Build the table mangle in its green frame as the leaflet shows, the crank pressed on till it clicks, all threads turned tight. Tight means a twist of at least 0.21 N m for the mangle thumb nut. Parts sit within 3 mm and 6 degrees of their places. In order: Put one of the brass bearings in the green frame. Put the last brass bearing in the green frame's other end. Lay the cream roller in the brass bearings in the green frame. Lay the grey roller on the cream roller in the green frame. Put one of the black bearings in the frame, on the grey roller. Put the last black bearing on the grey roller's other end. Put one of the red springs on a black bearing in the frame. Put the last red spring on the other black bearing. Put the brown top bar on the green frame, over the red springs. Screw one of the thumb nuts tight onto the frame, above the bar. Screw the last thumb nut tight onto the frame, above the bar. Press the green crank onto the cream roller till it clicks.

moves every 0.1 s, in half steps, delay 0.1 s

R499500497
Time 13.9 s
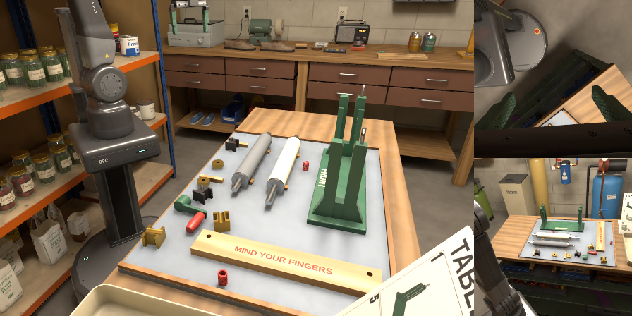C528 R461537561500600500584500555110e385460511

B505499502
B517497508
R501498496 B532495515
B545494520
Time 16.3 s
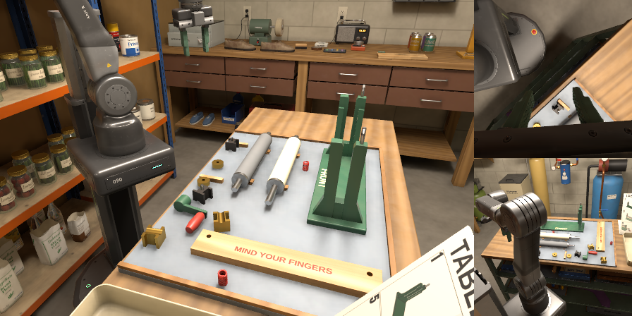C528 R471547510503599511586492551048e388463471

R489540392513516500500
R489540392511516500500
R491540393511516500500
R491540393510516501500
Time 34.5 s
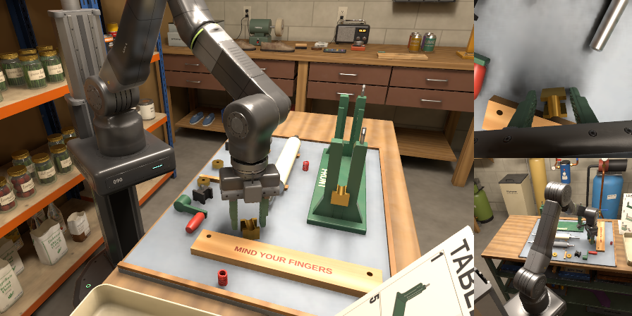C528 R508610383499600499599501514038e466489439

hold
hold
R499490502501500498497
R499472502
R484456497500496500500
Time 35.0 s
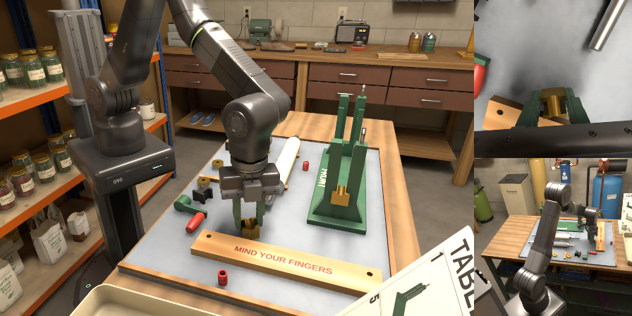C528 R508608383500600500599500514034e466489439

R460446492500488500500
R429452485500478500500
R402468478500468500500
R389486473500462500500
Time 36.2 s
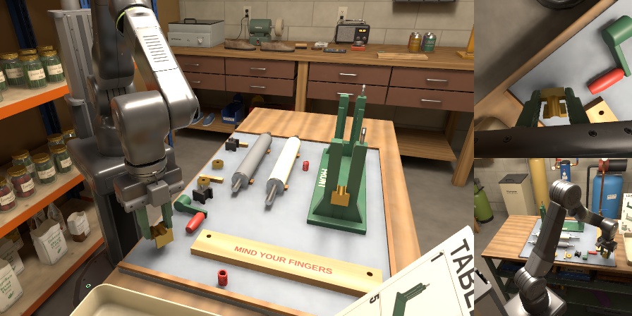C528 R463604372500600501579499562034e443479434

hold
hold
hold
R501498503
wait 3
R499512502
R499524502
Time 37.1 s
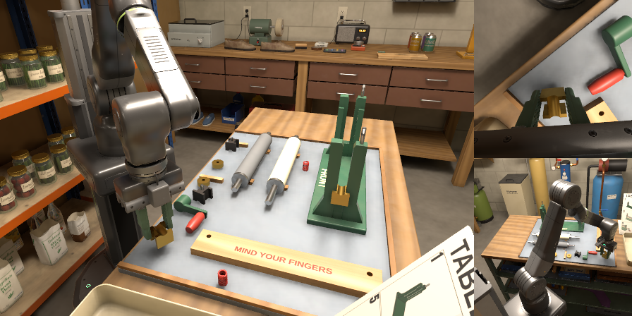C528 R463604373500600500579500562034e443480434

R500524500
R499516502
R499508502
R499500502498500499500
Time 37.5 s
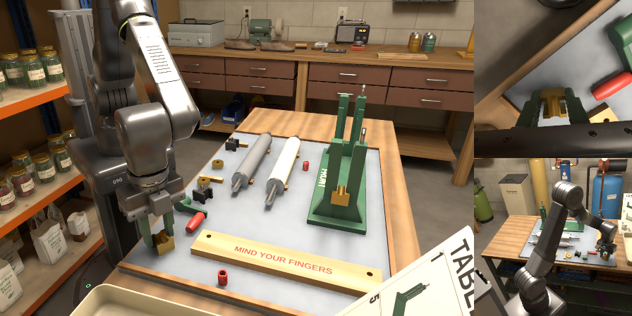C528 R463609373500600500579500562034e445482432

hold
hold
R499500502500500500514
hold
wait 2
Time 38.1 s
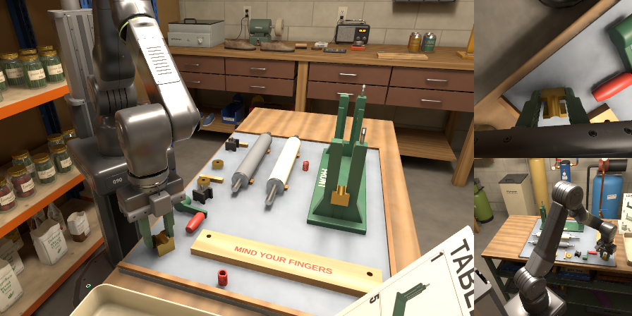C528 R463610373500600500579500562034e445482432

hold
hold
R499488502500498500500
R501468503499496502500
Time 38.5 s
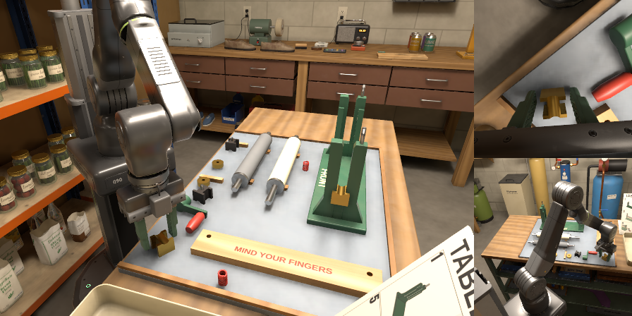C528 R463610373500600500579500562048e444481432

R503458503495480507500
R507458505490452516500
R513468505489432526500
R515478505489424532500
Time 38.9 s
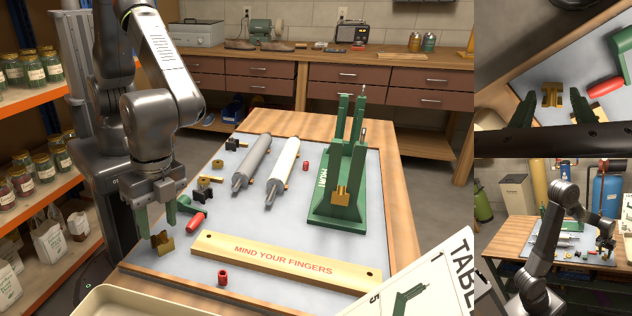C528 R464602373495600496566507575048e444478437

R514484507492420535500
R514482507497420539500
R513482507500422542500
R515484505503424546500
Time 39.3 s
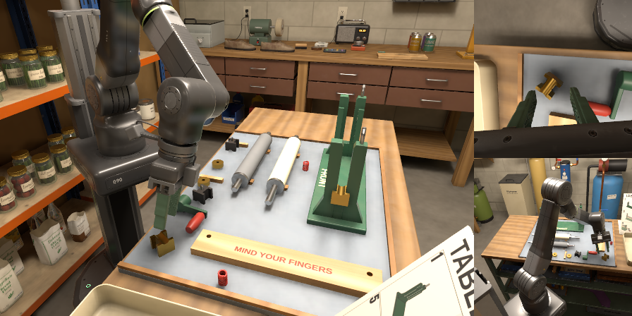C528 R468598374475595481509521597048e450478442

R513490507507430547500
R513498507510434550500
R509508505508448543500
R505520504503470529500
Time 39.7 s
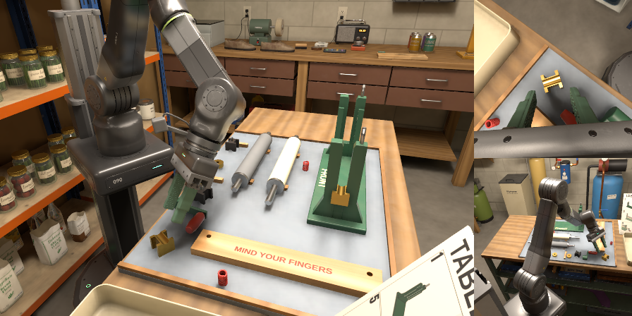C528 R471596375457584467451509586048e458481445

R501520503499488515500
hold
hold
hold
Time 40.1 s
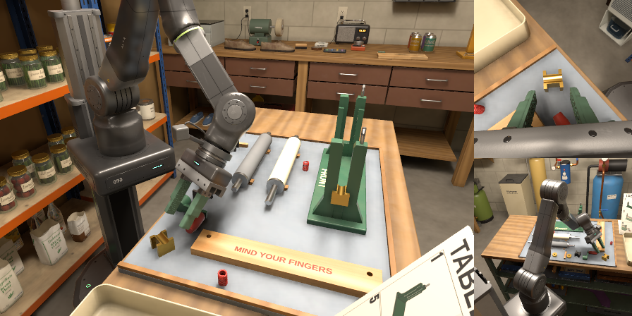C528 R472599375450577461438500579048e463484444

hold
R498500499
R496500499
hold
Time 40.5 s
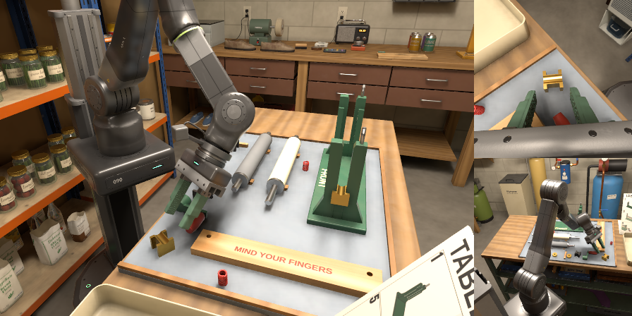C528 R472600375450578461438500579048e463484443

hold
hold
R492510497
R484520492500498500500
R479528486
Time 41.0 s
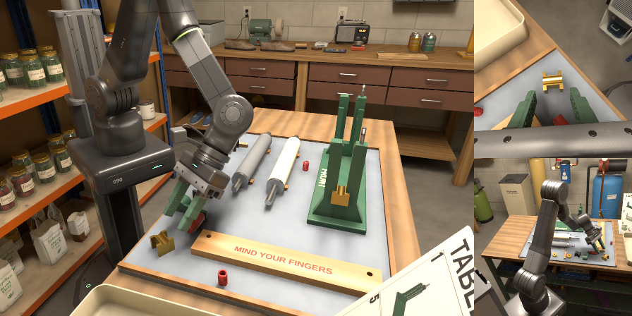C528 R471601375450578461438500579048e463485443

R479530486
R481528487
R484520490
hold
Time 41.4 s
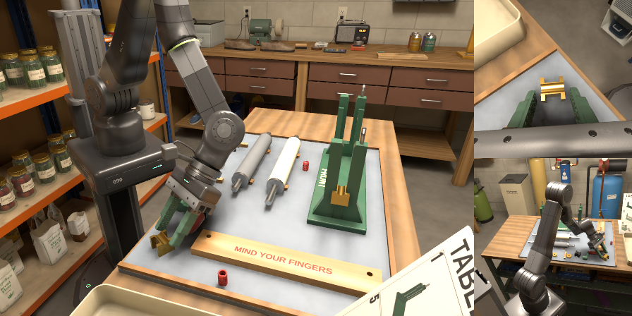C528 R466608371451578461438500578048e464488437

R497502501
hold
hold
R497498501500498500483
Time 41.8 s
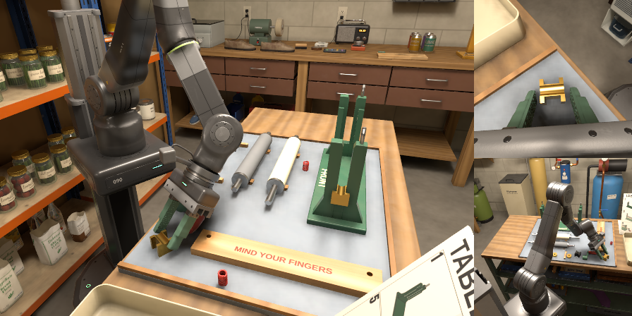C528 R466608371451578461438500578048e464489437

hold
hold
R500498500
R499496502
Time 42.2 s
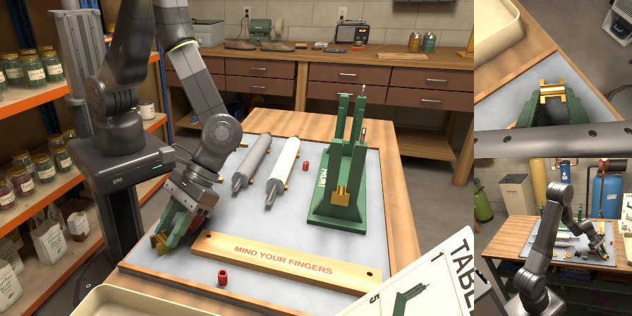C528 R466608371451578460437500578034e464488437

R506482506503498499500
R516464514505492498496
R537450532511482498500
R560446551520470498500
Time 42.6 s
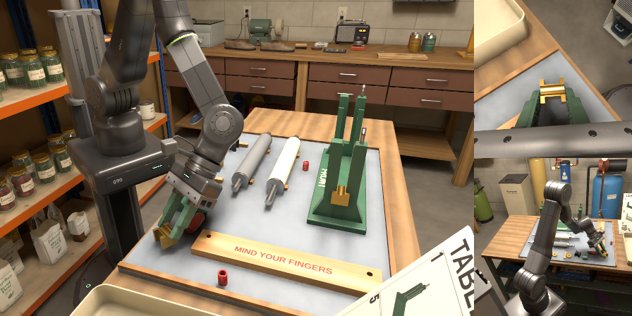C528 R469603373454579461434498575034e462486440

R577444564524462498500
R583446570525458496500
R585446571523456495500
R587446571521454495500
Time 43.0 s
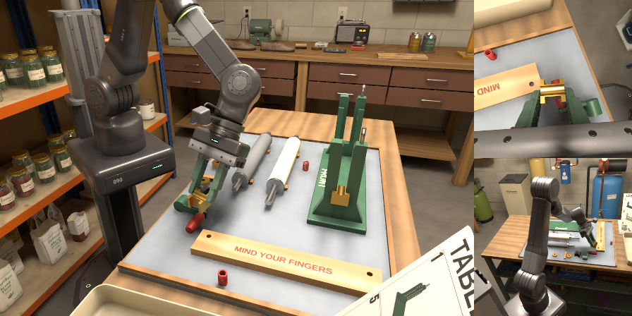C528 R486592387466587464415488551034e459478453

R587444571519454494500
R587444571517454493500
R587444571515452493500
R585444571515450493500
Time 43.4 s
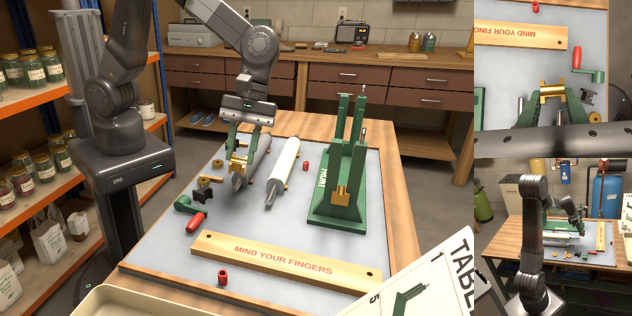C528 R505580403482593467402488517034e455473465

R585444571512450491500
R587444571510452491500
R587442571508452490500
R587442571505450491500
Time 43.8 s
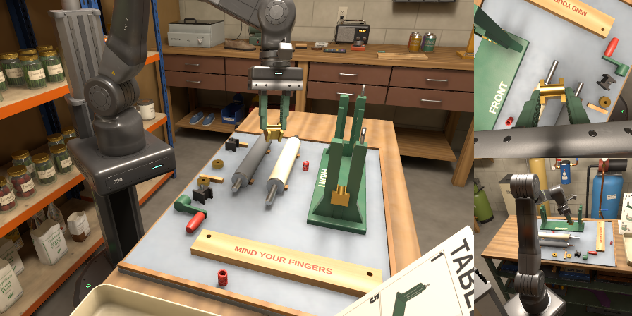C528 R525568418500596471402493479034e452470472

R587442571501450490500
R587442571500450487500
R585442571498450487500
R585442571496450488500
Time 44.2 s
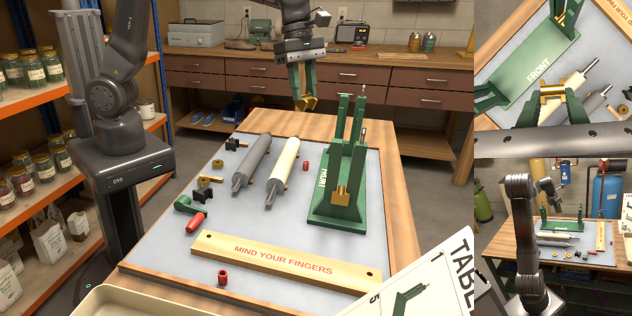C528 R544556434517595476417501444034e452469478

R589446572494450487500
R591454573491450484500
R593472573487450478500
R591492573483450475500
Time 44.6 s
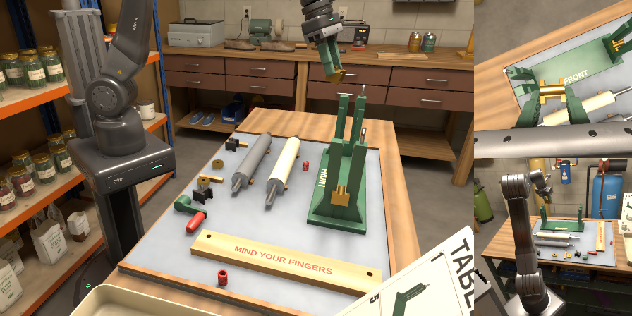C528 R564546450535591480444503417034e455470483

R571528557482462472500
R547558536484476473500
R524560517490488480500
R507546505494496487500
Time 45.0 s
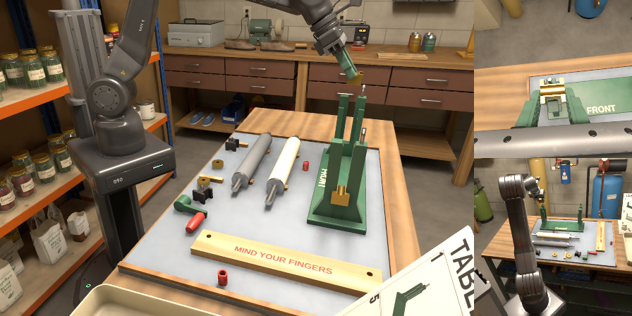C528 R578553461556580480467500406034e460473487

R498526499
R496508499501500498500
hold
hold
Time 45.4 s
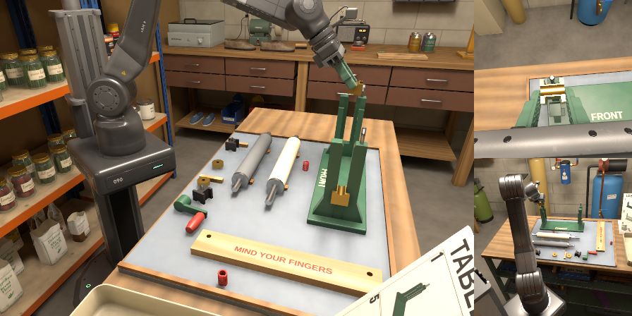C528 R579558461559578480467500405034e462474487

hold
hold
R496496499
hold
R496496499
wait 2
R496506501498500499500
R495514502
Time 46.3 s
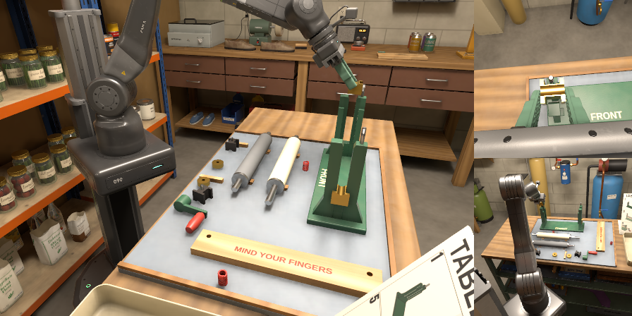C528 R579558461559578480467500405034e462473487

R495520502
R497520501
R498522499
R496524499
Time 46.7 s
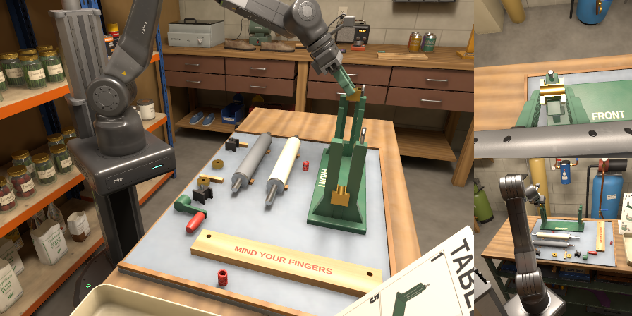C528 R579563461559578479467500405034e463474487

R496528499
R498532499
R496544501
R496552501
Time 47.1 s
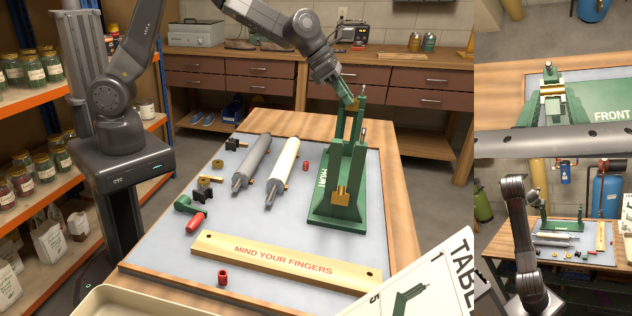C528 R579571461559578479467500405034e466476487

R498558499
R498558499
R496556501
R497552501
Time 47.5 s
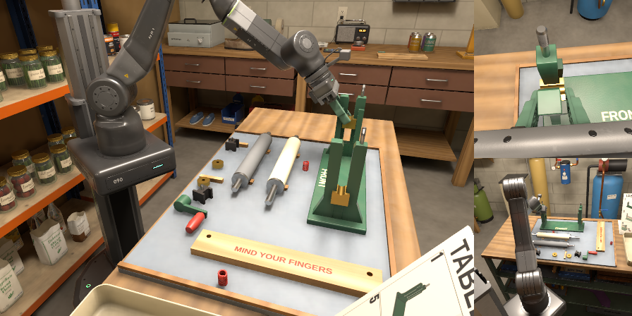C528 R579584461559578479467500405034e473480486

R497544501
R497534501
R497522501
R497514501
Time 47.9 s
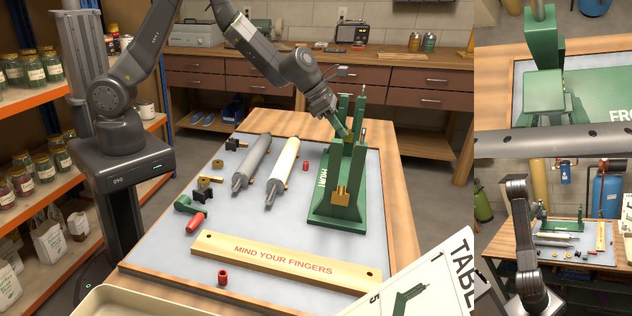C528 R579594461559578479467500405034e479485484

R497506501
hold
hold
R497502501500500500530
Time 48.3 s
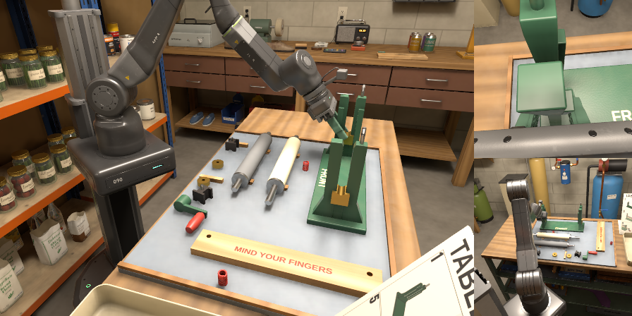C528 R579594461559578479467500405034e479485484

hold
hold
hold
hold
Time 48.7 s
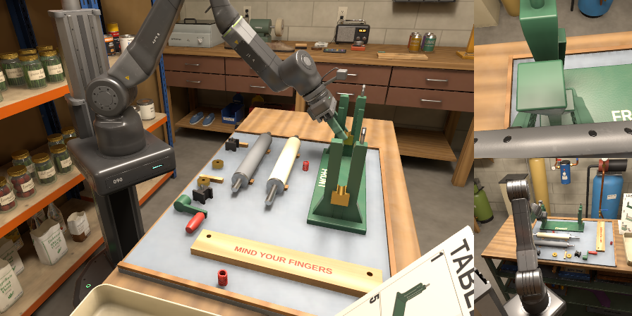C528 R579595461559578479468500405062e479486484

hold
R494494500
R483480505
R471462509
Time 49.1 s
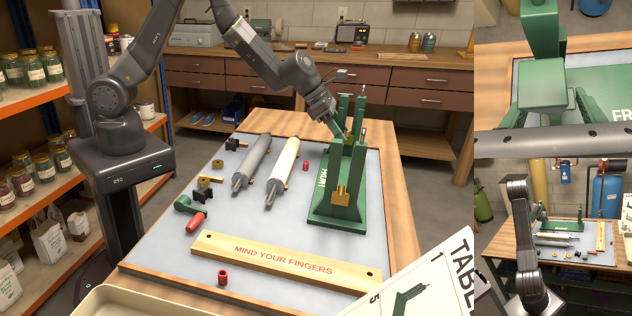C528 R578595461559578479467500405064e479486484

R454444516
R441436517502502501500
R424444511513516505500
R414462503526532509500
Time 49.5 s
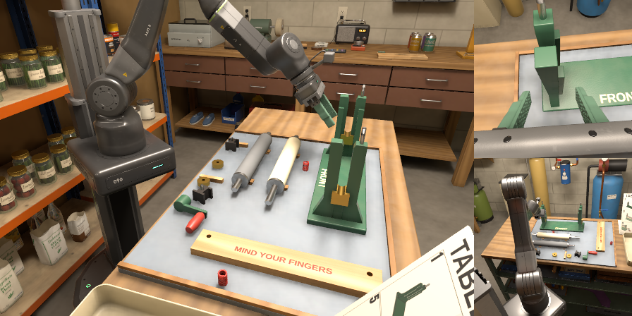C528 R568583464559578480466501406064e468477486

R424486486540550514500
R440504470548566519500
R450514463550576522500
R450512463546580525500
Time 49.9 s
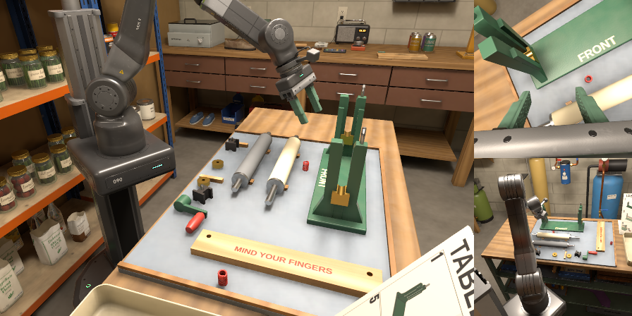C528 R551581460539591486425523438064e457471485

R448510462539582527500
R448510460535582527500
R448510460528582529500
R451508464522578529500
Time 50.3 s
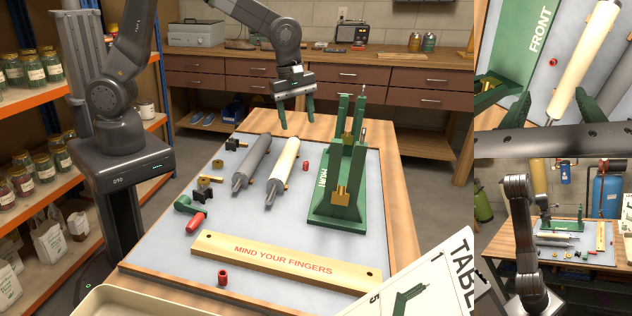C528 R540583451514599495401514500064e460473480

R463504474513560524500
R474502482507540515500
R486500493504520508500
hold
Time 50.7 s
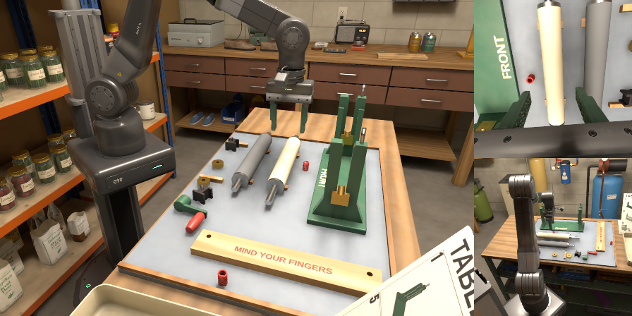C528 R535584447501600500405501532064e463474477

hold
R498498499
hold
R498508499
R498526499
R498550499
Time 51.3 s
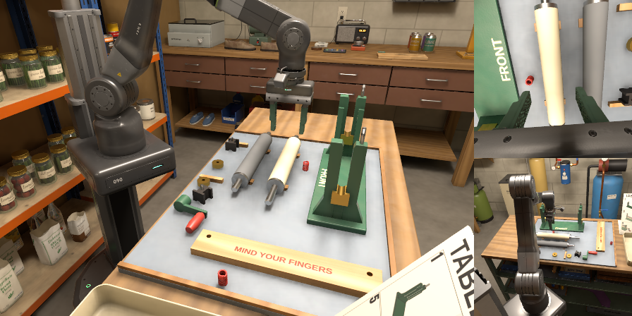C528 R535585447500600500406500533064e463475476

R498568499
R499576497498500499500
R499572497
R498560499
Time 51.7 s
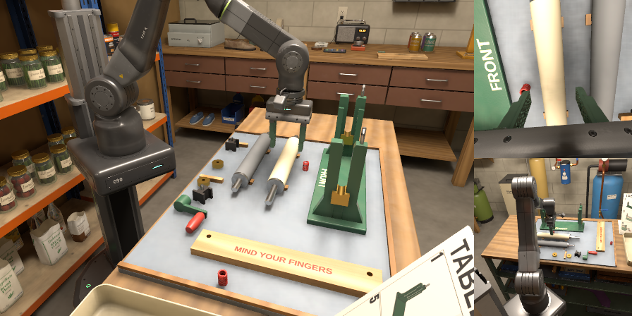C528 R535599447500600500405500533064e471480475

R498544499
R497524501
R497508501
hold
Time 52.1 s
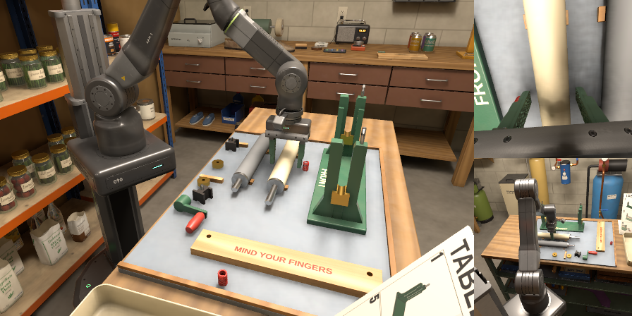C528 R535609447500600500405500533064e476484474

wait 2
R498498499500498500470
hold
R497498501500500500500
hold
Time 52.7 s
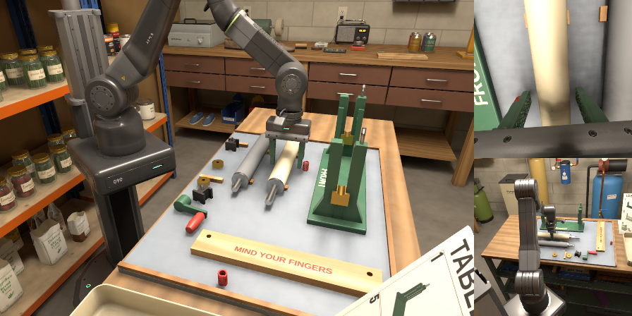C528 R535609447500600500405500532064e477484474

hold
hold
R498488499
R498472499
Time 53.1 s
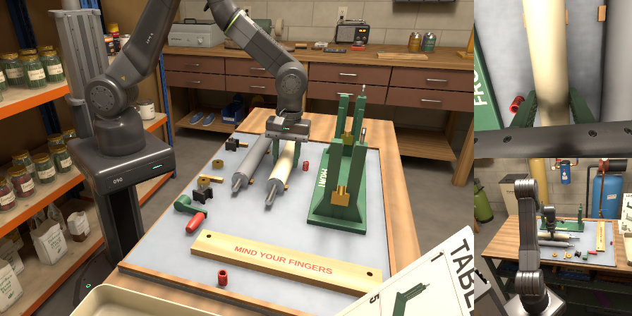C528 R535609447499600500405500532044e477484474

R498444499
R498414499
R501390496
R506378494
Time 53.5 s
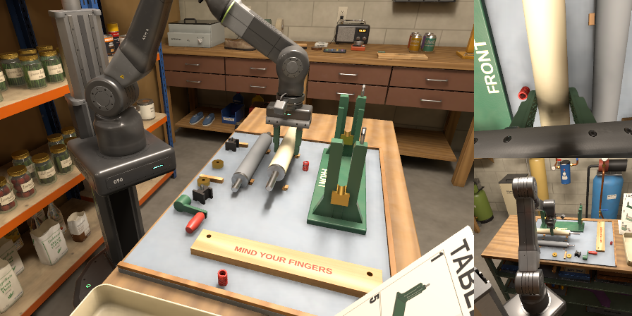C528 R536594447500600500405500532044e468478475

R514378490
R520380486
R531386477
R547396468
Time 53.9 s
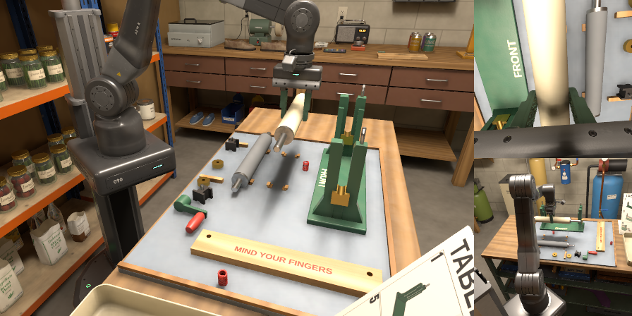C528 R539572444500600500405500532044e462474476

R564418457
R581448446
R587474440501502498500
R585492441
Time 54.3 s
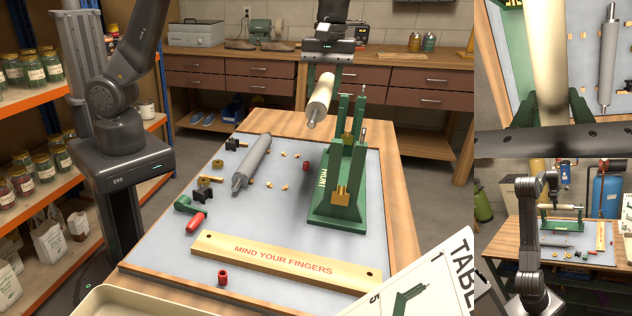C528 R558558432499600500405499532044e474483470

R565506453
R539516474
R515514488
R501502496
